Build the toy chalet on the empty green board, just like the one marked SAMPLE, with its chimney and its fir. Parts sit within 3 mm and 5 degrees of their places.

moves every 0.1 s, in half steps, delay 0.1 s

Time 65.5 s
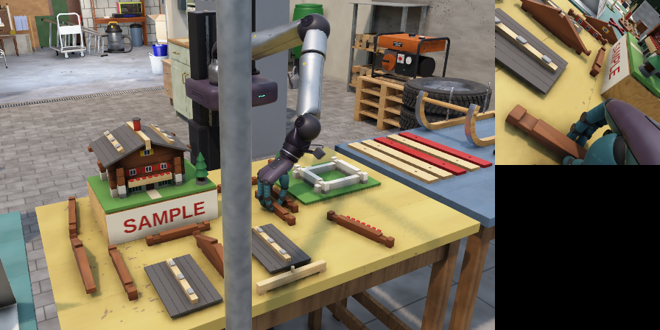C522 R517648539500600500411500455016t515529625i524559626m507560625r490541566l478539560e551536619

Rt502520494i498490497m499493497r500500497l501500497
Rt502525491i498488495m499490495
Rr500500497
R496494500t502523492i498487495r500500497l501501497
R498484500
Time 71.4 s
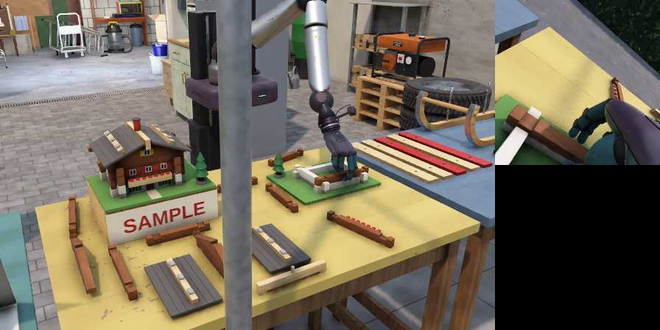C522 R573639573501600500544499410028t515525624i524568626m506568625r490541561l478540556e552514643

R496496502t500501500l500500502
Rr500500502
Rr500500502
Rr500500502l501500502
Rr500500502
hold
Rr500499501l500499501
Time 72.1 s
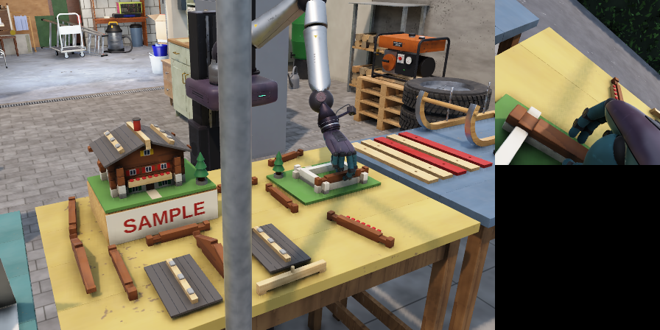C522 R573639573501600500544499410027t515526624i524568626m506568625r490541565l479540559e552513644

R498494500t500489500i500511500m500511500r500499501
R498484500
R498470500i500509499
R498458498500502498500
R498456488502508498500m500501500
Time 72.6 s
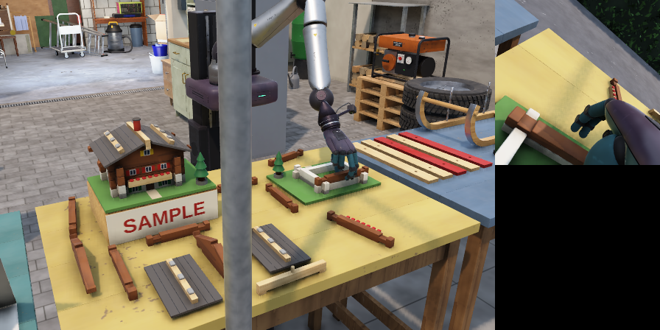C522 R573635573501600500543499410049t515515624i524579625m506579625r490540566l478539560e549510644

R496462470502518496500
R498472446502532494500
R496482420502548492500
R496492400502560490500
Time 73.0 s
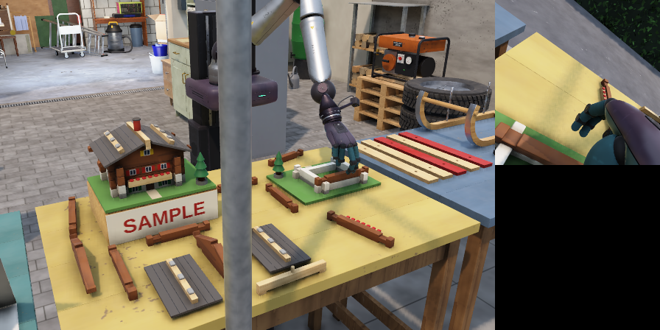C522 R573630567503600500532499405049t515515624i524579625m506579625r490540566l478539560e546508640

R495500388502566490500
R495508384502570488500
R495514384500570488500e526572452
R495518384498572488500
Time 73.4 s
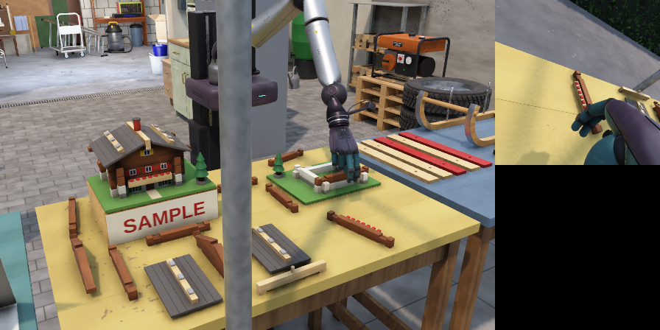C522 R573631546510599499490500401049t515515624i524579625m506579625r490540566l478539560e549516633

R495520384496570488500
R495520382496572488500
R497522384494570488500
R495522392494566490500
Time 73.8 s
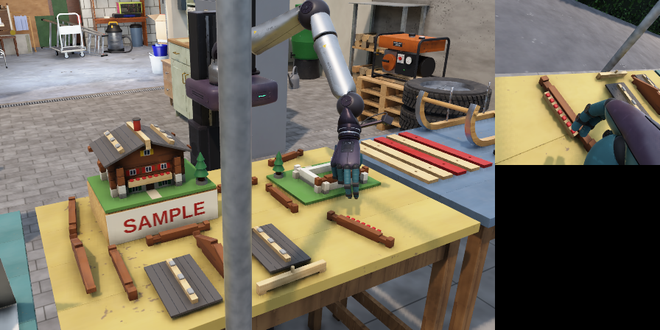C522 R572634528514599493455500411049t515515624i524579625m506579625r490540566l478539560e553532623

R496524406494558492500
R498524428494546494500
R498526452496532496500
R498526474496518498500
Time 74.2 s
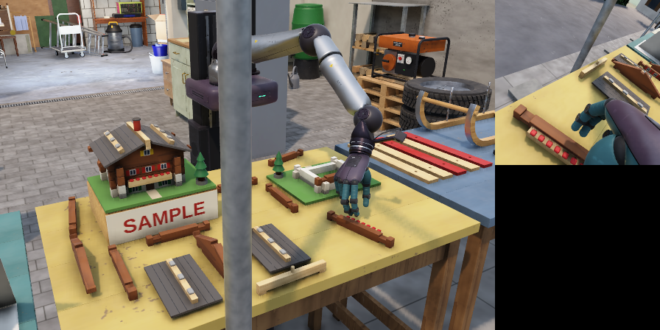C522 R572638513515598485429500430049t515514624i524579625m506579625r490540566l478539560e551549614

R498524488498508498500
R498516496
hold
R498502500
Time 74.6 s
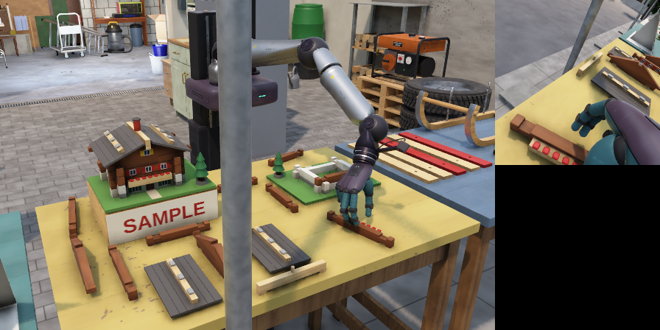C522 R572642510515597483425500434049t515514624i524579625m506579625r490540566l478539560e550554612

hold
hold
hold
R498508500t500505500i500495500m500495500
R498516500
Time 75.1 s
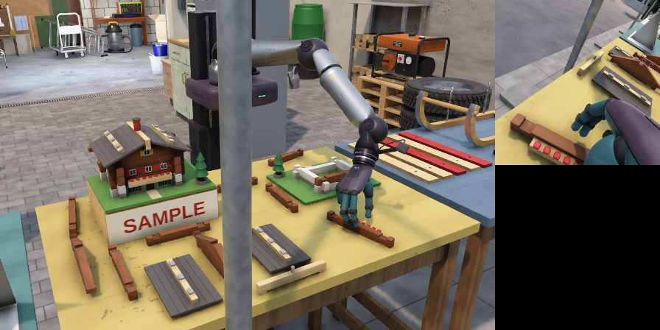C522 R572643510515597483425500434048t515515624i524578625m506578625r490540566l478539560e550554612

R496524502t500505500m500495500
R496526502t500504500i500496500m500495500
R496522502t500504500i500496500m500495500
R498516500t500504500i500496500m500495500
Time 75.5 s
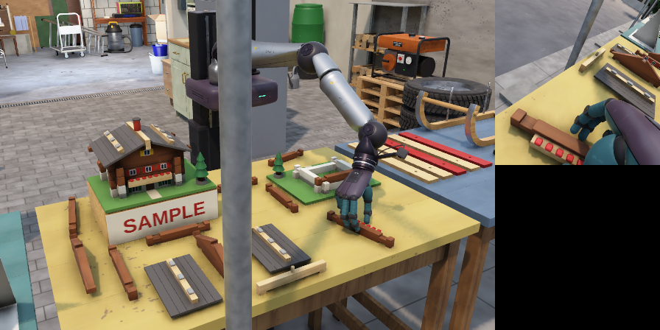C522 R572647510515597483425500434036t515521625i524572625m506571625r490540566l478539560e550557611

Rt500504500i500496500m500495500
Rt500505500i500496500m500495500
Rt500505500i500496500m500495500
Rt500500499i500496501m500500499
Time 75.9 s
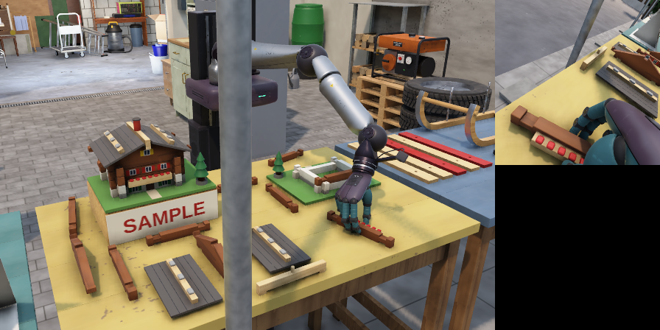C522 R572648510515597483425500434028t515524625i524568625m506567626r490540566l478539560e550558611

Rt500502499i500501500m500498499
Rt501511497i499497499m500494498r500500499l501501499
R496498502t501521495i499493497m499490497r500500497l501500497
Rt502525493i499489497m499488496
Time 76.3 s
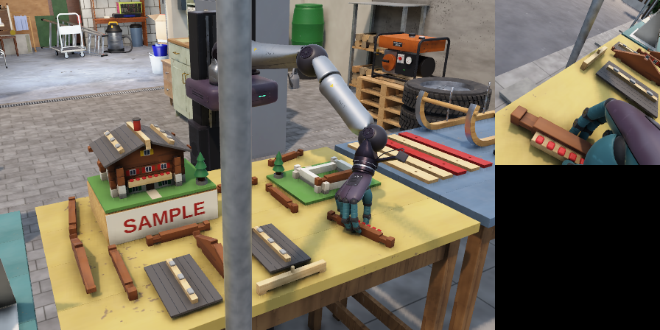C522 R572648510515597483425500434027t515525624i523567625m506567625r490540565l479539559e550558611

Rr500500497l501500497
Rt502522493r500500497l501501497
R498492500
R498484500r500500497l500500498
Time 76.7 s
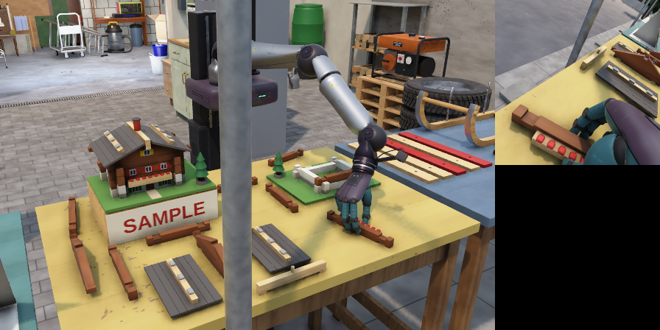C522 R572648510515597483425500434026t516526624i524567625m506567626r490540561l479540555e550558611

R498468504r500501497l500500498
R496454512500496500500
R492444528500488500500
R488442552500478500500t501522493m500488495r500501498l500501498
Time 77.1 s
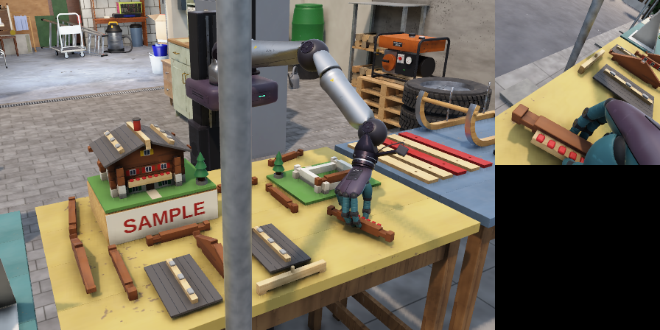C522 R572641512516597484428500431025t516526624i524567625m506567626r490541558l479540553e551551614

R482446580500466500500
R479452608500456500500
R475454626500448500500r499501499l500501499
R471456636500444500500
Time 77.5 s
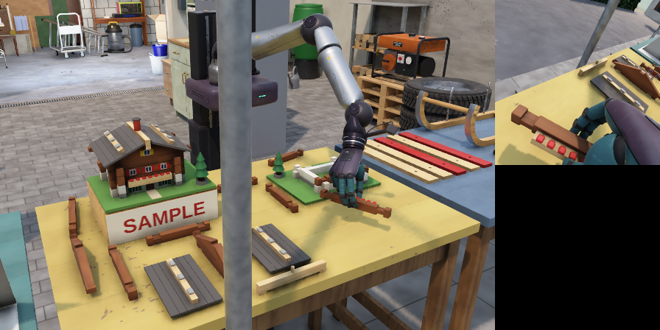C522 R570634527519597487444500417025t515526624i524567625m507567625r490541557l478541551e554531627

R471460642500442500500
R471466642502440500500
R471472644502440500500
R471480642502440500500
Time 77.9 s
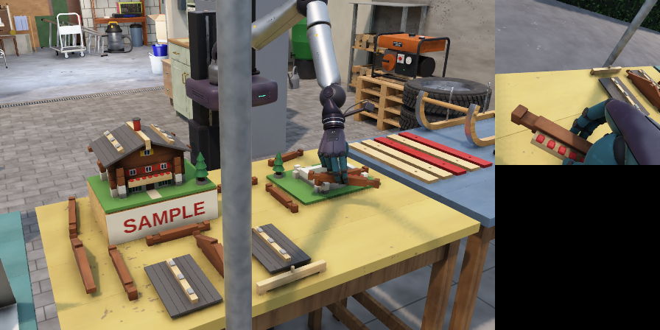C522 R565627553522597495479500402025t515526624i524567625m507567625r490542556l478541551e549512639

R473488644502440500500
R473494644500440500500e470448546
R473500644500438500500e478460544
R473506644502438500500e486472542
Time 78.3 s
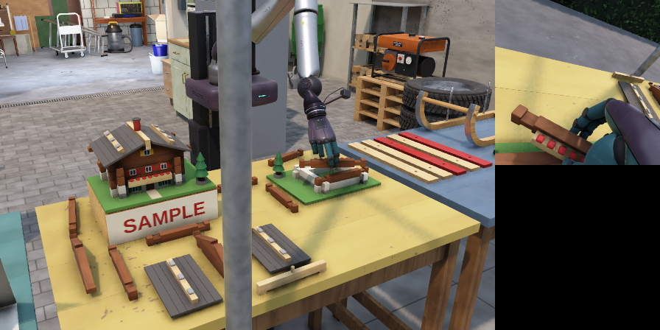C522 R562626574522598502510500400025t515526624i524567625m507567625r490542556l478541551e544502648

R475512636502442500500e492484532
R477518622502448500500e502496526
R480522596502458500500
R486528568502472500500
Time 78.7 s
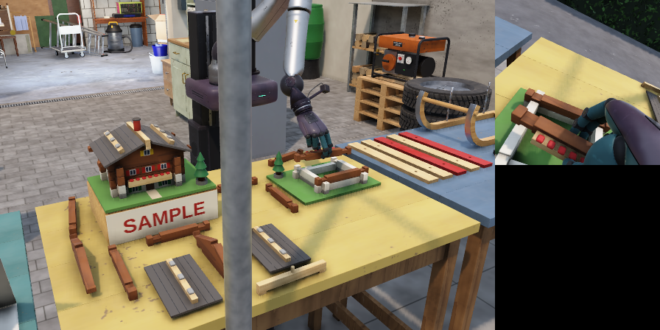C522 R558630597520598510542500409025t515526624i524567625m507567625r490542556l478541551e544501653

R490528540502484500500
R494526520
R496518508500496498500
R496510502
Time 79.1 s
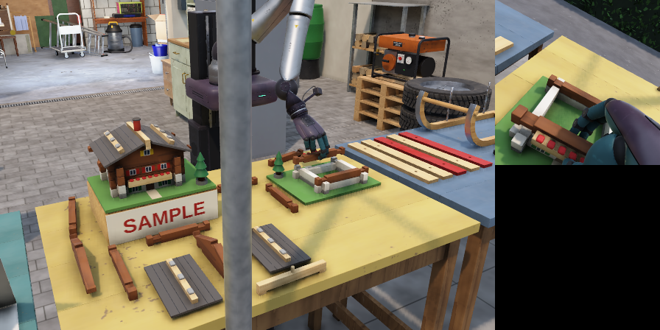C522 R558634601519597511546501411025t515526624i524567625m507567625r490542556l478541551e548505653

hold
R498500500
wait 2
R498512502
R498522502498500502500
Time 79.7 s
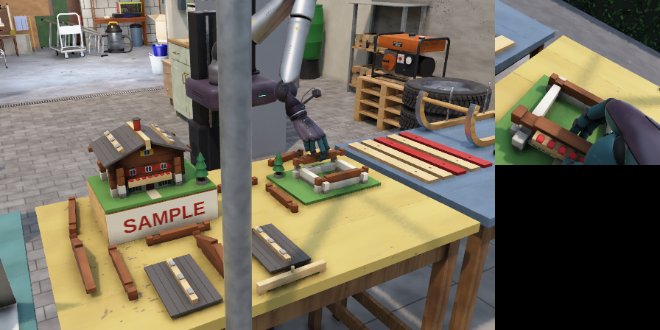C522 R558635601520597511547500412025t515526624i524567625m507567625r490542556l478541551e549506652

R498526502
R500520502
R498514500
R498508500
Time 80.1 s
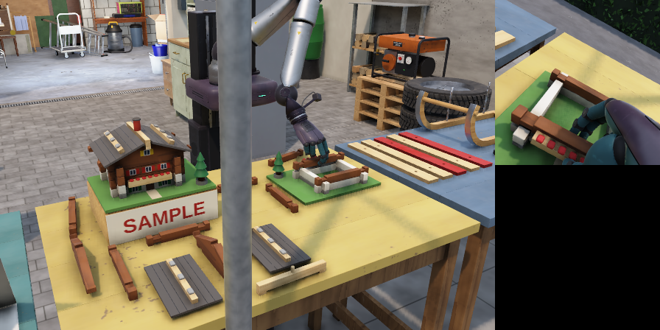C522 R558638601519598510547500412025t515526624i524567625m507567625r490542556l478541551e552510652

R496506500
hold
hold
R498500500
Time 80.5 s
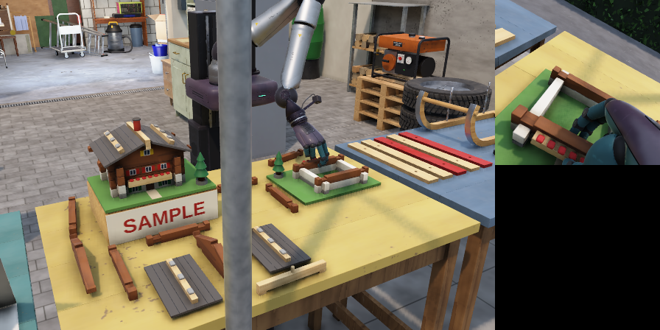C522 R558640601519598510547500412025t515526624i524567625m507567625r490542556l478541551e553511652

hold
hold
hold
Rt501516496i499492498m499491497r500501500
R498502500t500506499i500497499m500497499
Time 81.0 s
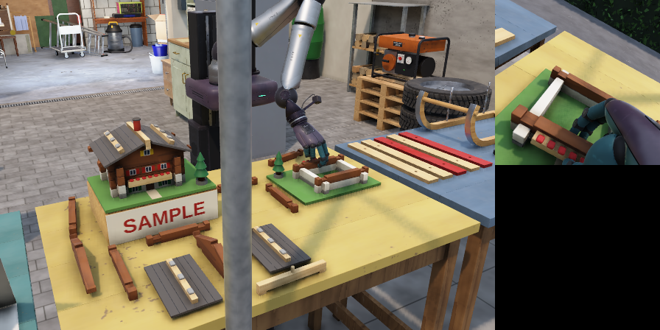C522 R558640601519598510547500412026t515526624i524567625m507567625r490542556l478541551e553512652

Rt500499500i500501500m500501500r500499500
Rt500497500i500504500m500503500r500499500
Rt500496500i500506500m500505500
Rt500494500i500507500m500508500r500500503l500500503
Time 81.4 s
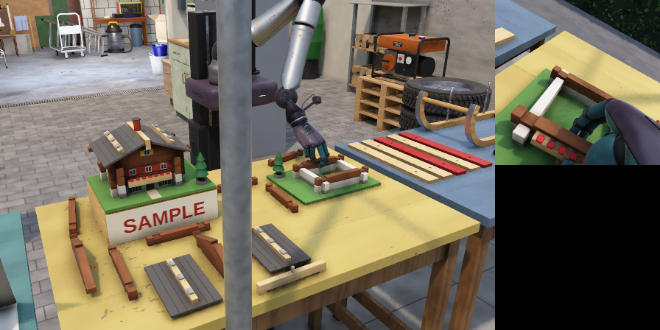C522 R558640601519598510547500412034t515522624i524572625m507571625r490542556l478541551e553512652

Rt500496500i500504500m500505500r500499504l500499503
Rr500499508l501498506
R496494502t500501500i500498500m500498500l500499504
R496486502l500500503
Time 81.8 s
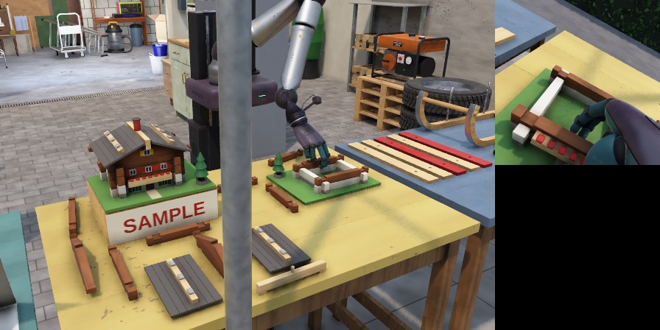C522 R558640601519598510547500412039t515519624i524574625m507574625r490540564l478540557e553512652

R498468502r500500502l500500502
R498448500e460446516
R492436498r500500501e448434516
R484436496l501500501
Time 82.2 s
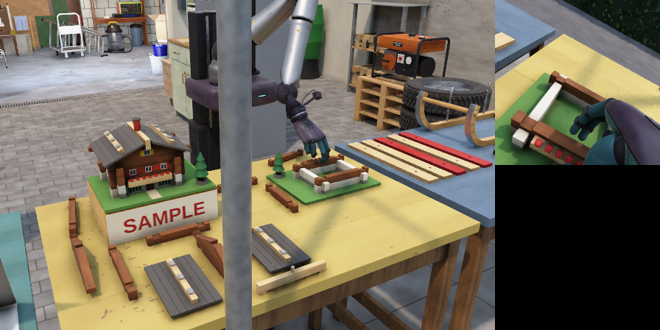C522 R558632601519598510547500412037t515520624i524573625m507573625r490540566l478540558e547505654

R464442488498500502500
R442450478498500504500
R416456470496500506500l500499501
R396460462496500508500e446462466
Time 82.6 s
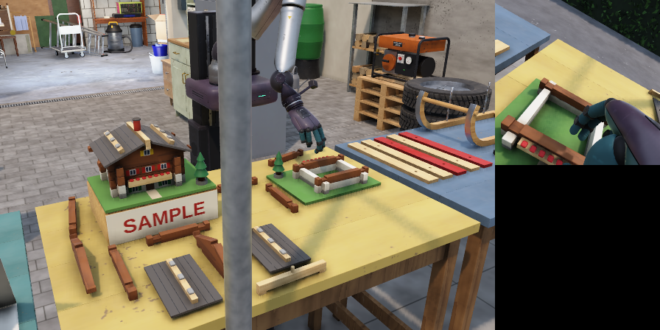C522 R550624598517598509547500412037t515520624i524572625m507573625r490540566l479539559e538495652

R382466459496500510500e448468460
R376472455496500510500e454478454
R372484455494500510500e466492442
R372498453494500510500e480510430
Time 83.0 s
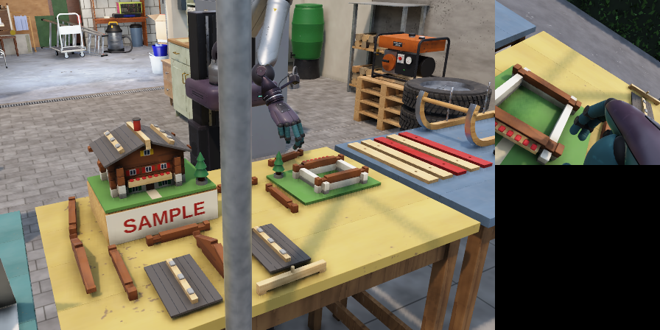C522 R530619591512599506547500412037t515520624i524572625m507573625r490540566l478539560e530491645

R372514455494500510500e496530414
R374528455494502510500e504548398
R376540455494502510500e505566386
R380550457496500510500e501578378
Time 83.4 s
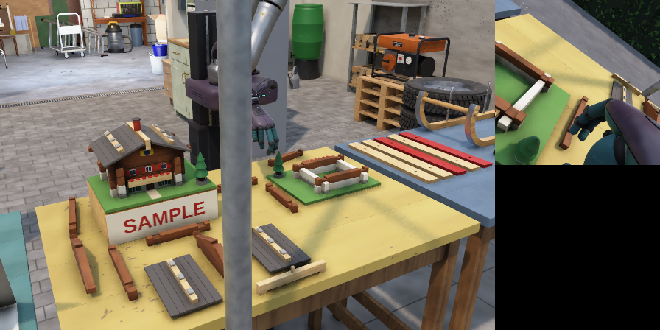C522 R509623583506600503546500411037t515520624i524572625m507573625r490540566l478539560e529498629

R388560461496500510500e495590376
R400570466496500508500e489598380
R420572474496500506500e488596398
R446566482e488584422
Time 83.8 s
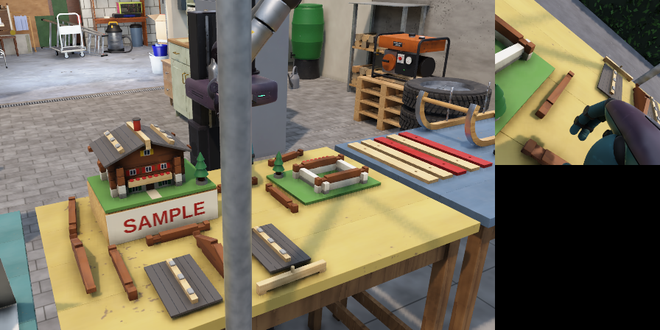C522 R492634577501600501547500412037t515520624i524572625m507573625r490540566l478539560e528513609

R468552490
R484536496
R494520500
R498510502
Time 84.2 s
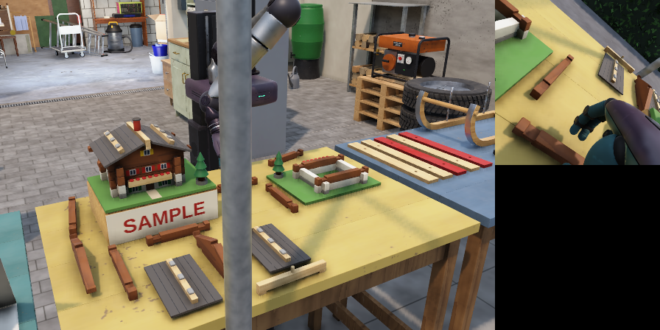C522 R488642575500600500547500412037t515520624i524572625m507573625r490540566l478539560e526522602

hold
hold
hold
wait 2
R498508502t500505500i500496500m500495500
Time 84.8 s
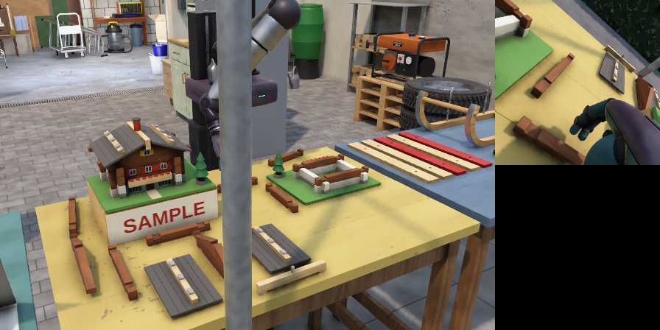C522 R488642575500600500547500412037t515520624i524572625m507573625r490540566l478539560e526522601

R498518502
R498524500t500505500i500496500m500495500
R500526500t500504500i500496500m500495500
R500522500t500504500i500496500m500495500
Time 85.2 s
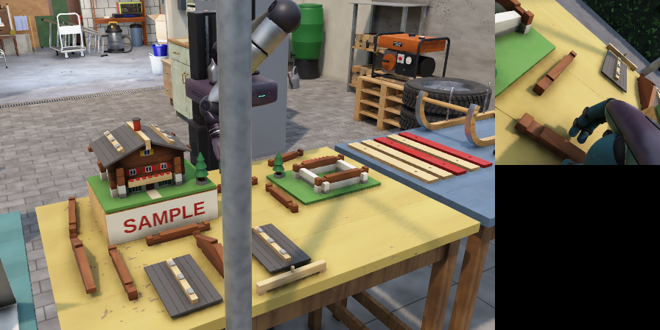C522 R488646575500600500547500411025t515526624i524567625m507566626r490540566l478539560e526526600

R500516502t500504500i500496500m500495500
Rt500504500i500496500m500494500
R498504502t499504500i500496500m500495500
Rt499504500i500496500m500494500
